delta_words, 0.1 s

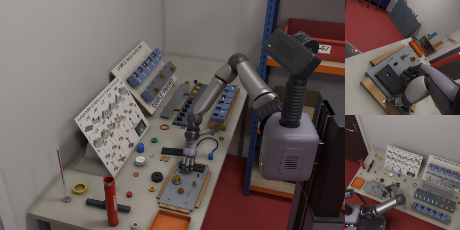R 85 1100 1351, 1 100 -2, -26 -2 -96, 52, tips 13 7 105, 18 71 105, 3 71 105, -11 71 102. Base. Camera 1126, 0 53 85, 100 0 0

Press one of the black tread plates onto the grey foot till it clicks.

R right 3 up 9 away 1 tipaway 1 tipleft 1 close 18t500510500i500489500m500489500r500489500 B500500500
